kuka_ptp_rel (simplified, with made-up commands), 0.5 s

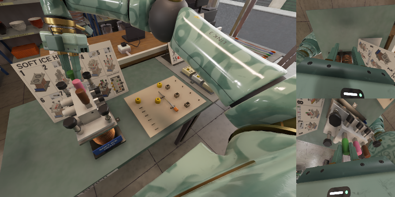R joints 112 7 -92 55 -96 117 56, 534 1 285, -28 26 -92, -69 -72 0, 21. L joints 127 43 -113 86 -104 108 78, 538 276 271, -1 -1 -100, 96 -27 -1, 41. Torso joints 294. Base. Camera 149 -42 520, 54 -35 -76, -54 -84 0

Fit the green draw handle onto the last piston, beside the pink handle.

R: PTP_REL {A1 -0.85, A2 0.07, A3 -0.03, A4 0.11, A5 0.06, A6 -0.57, A7 0.16}
R: GRIP(0.2)
